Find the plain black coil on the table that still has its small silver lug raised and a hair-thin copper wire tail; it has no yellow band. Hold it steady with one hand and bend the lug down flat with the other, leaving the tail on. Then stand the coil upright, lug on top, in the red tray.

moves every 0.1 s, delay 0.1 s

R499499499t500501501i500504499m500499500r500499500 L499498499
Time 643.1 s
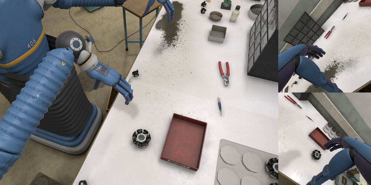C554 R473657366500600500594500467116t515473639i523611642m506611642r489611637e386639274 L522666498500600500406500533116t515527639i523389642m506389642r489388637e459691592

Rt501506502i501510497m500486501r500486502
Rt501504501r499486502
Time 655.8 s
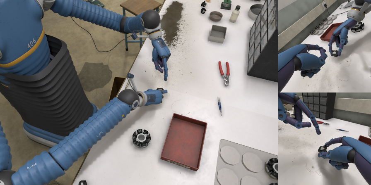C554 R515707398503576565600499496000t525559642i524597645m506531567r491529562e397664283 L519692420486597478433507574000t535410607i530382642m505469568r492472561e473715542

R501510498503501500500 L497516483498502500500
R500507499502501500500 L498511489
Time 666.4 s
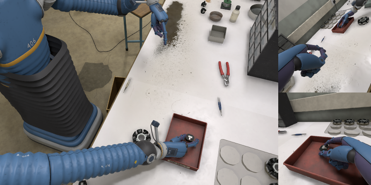C554 R541712345529567568593499462000t525564640i525617641m506531567r491529562e401619285 L518671466490598482426505567000t535410607i529382642m505469567r492472561e466700576

Rt500498500
Rt500501500i500504499
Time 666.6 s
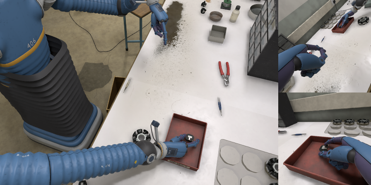C554 R541712345529567568593499462000t525562641i525620640m506531567r491529562e401619285 L518671466490598482426505567000t535410607i529382642m505469567r492472561e466700576

R497498502t500503499i499505498
R494497502i499504498
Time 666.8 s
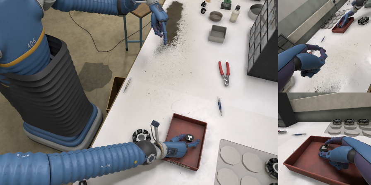C554 R541712346529567568593499462000t525562641i525623639m506531567r491529562e401619284 L519671466490598482426505567000t535410607i529382642m505469567r492472561e466700576

R494492502t500498500
R495484502t500498501
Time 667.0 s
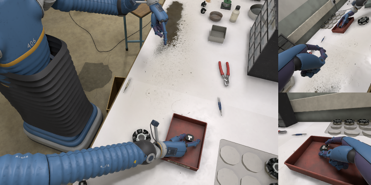C554 R540712346529567568593499462000t526564640i525625638m506531567r491529562e399620283 L519672466490598482426505567000t535410607i529382642m505469567r492472561e466700576

R497472502t500501500
R495465501
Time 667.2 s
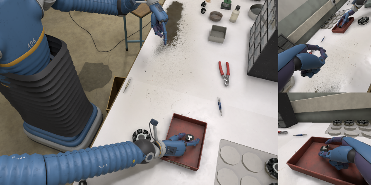C554 R540708346529567569593499462001t525562641i525625638m506531567r491529562e399614284 L518671465490598482426505567000t535410607i529382642m505469567r492472561e466700576

R485462501t500499500
R473465500t500496501
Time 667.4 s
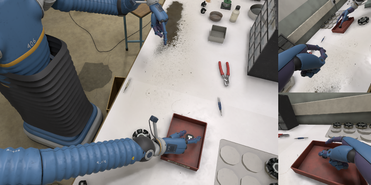C554 R539700346529567568593498462000t526565640i525625638m506531567r491529562e397605285 L519671465490598482426505567000t535410607i529382642m505469567r492472561e466700576

R465468498t500497500
R463469499t500503499 L498498499
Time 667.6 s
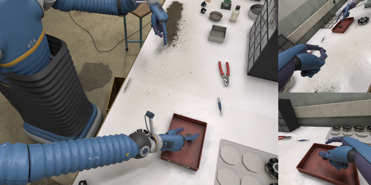C554 R533692345529567568592498462001t526562641i525625638m506531567r491529562e389602282 L519672466490598482426505567000t535410607i529382642m505469567r492472561e466700576

R465473501t500503499
R470477502e472496489
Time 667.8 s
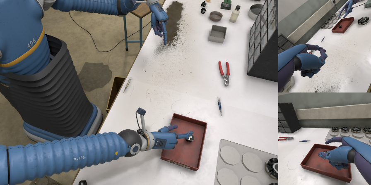C554 R525686345530567568592498462000t526563640i525625638m506531567r491529562e381599279 L518671465490598482426505567000t535410607i529382642m505469567r492472561e466700576

R477483502t500502499e477504489
R484489502t500503499e486508492
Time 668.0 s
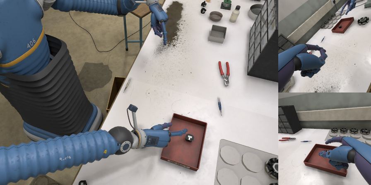C554 R519682345530567568592498461000t526564640i525625638m506531567r491529562e375601276 L518672465490598482426505567000t535410607i529382642m505469567r492472561e466700576

R492491502
hold
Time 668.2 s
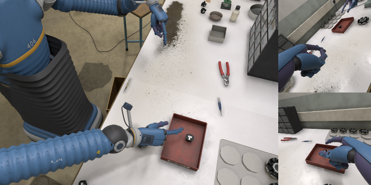C554 R517680345529567568592499462000t526566639i525625638m506531567r491529562e372602275 L518672465490598482426505567000t535410607i529382642m505469567r492472561e466700576

R498498502t500499500 L499498501
Rt500497501
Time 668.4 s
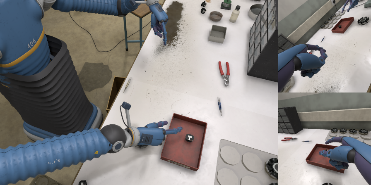C554 R517679345529567568592499462000t526567639i525625638m506531567r491529562e372602275 L518672465490598482426505567000t535410607i529382642m505469567r492472561e466700576

Rt500499501
Rt500502499 L499498500
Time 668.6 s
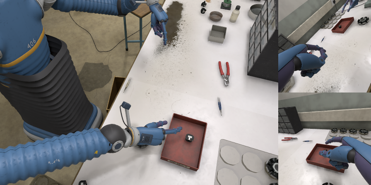C554 R516680345529567568593499462000t526565639i525625638m506531567r491529562e372602275 L518671465490598482426505567000t535410607i529382642m505469567r492472561e466700576

Rt500501500
Rt499496501
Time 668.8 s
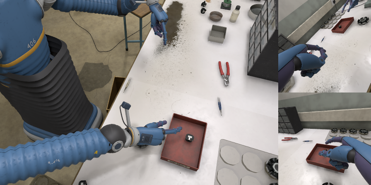C554 R516680345529567568593499462000t526567639i525625638m506531567r491529562e372602275 L518671465490598482426505567000t535410607i529382642m505469567r492472561e466700576

Rt499496501
Rt500497501
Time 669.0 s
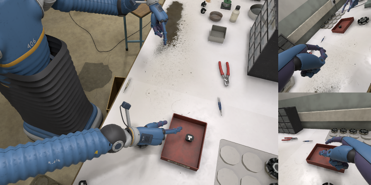C554 R517680345529567568593499462000t526564640i525625638m506531567r491529562e372602275 L518671465490598482426505567000t535410607i529382642m505469567r492472561e466700576

Rt500502499
hold
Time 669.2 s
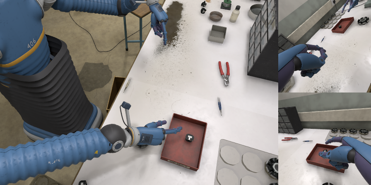C554 R517680345529567568593499462000t526563640i525625638m506531567r491529562e372602275 L518671465490598482426505567000t535410607i529382642m505469567r492472561e466700576

hold
Rt501503499
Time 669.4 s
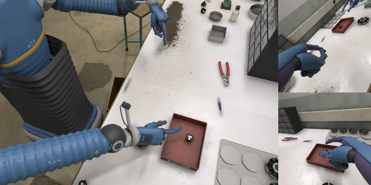C554 R517680345529567568593499462000t526566639i525625638m506531567r491529562e372602275 L518671465490598482426505567000t535410607i529382642m505469567r492472561e466700576

hold
hold
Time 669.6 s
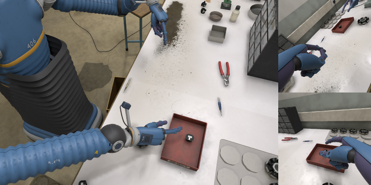C554 R517680345529567568593499462000t526567638i525625638m506531567r491529562e372602275 L518671465490598482426505567000t535410607i529382642m505469567r492472561e466700576

Rt500499500
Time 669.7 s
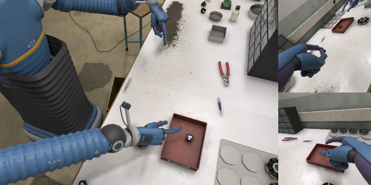C554 R517680345529567568593499462000t527568638i525625638m506531567r491529562e372602275 L518671465490598482426505567000t535410607i529382642m505469567r492472561e466700576

Rt499498501
Rt499499500
Rt500501500
Rt500501500
hold
Rt500496501
Rt499494502
Rt500496501
Rt500503499
Rt500503499
Rt500503499
Rt500500501
hold
Rt500498500
Rt500496501
Rt500498501
Rt500503499
Rt500503499
Rt500499500
Rt500499500
Rt500501500
Rt500503499
Rt500502499
Rt499496501
Rt500498501
Rt500502499
Rt500503499
Rt500499500
Rt500499500
hold
Rt500503499
hold
hold
Rt500499501
Rt500497501
Rt500496501
Rt499495501
Rt500499500
Rt500503499
Rt500503499
Rt500503499
hold
Rt500502499
Rt500501500
hold
hold
Rt500496501
Rt500495502
Rt500497501
Rt500502499
Rt500502499
Rt500502499
Rt500502499
hold
hold
Rt500502500
hold
Rt500498501
Rt499492503
Rt499493502
Rt500498501
Rt500503499
Rt500503499
Rt500499500
hold
Rt501500500
Rt500503499
Rt500503499
Rt500501500
Rt500499500
Rt500497501
Rt499496501
Rt500500501
Rt500502499
Rt500503499
hold
Rt500502499
Rt500501500
hold
Rt500499500
Rt499495502
Rt500496501
Rt500500501
Rt500501500
Rt500502499
Rt500497501
hold
Rt500498500
Rt500501500
Rt500503499
hold
Rt500498500
Rt500498500
Rt500501500
hold
hold
Rt499497501
hold
hold
Rt500501499
Rt501502499
Rt501503499
Rt500503499
hold
Rt500499500
Rt500499500
Rt500501500
Rt500503499
Rt500502499
Rt500496501
Rt500498501
Rt500502500
Rt500503499
Rt499497501
Rt499493502
Rt500496501
Rt500501499
Rt500503499
hold
Rt501503499
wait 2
Rt500501500
hold
Rt500499500
Rt499496501
Rt499497501
Rt500502499
Rt500503499
hold
Rt500502500
Rt500500501
Rt500497501
Rt499493502
Rt500498501
Rt500503499
Rt500503499
Rt500499500
done
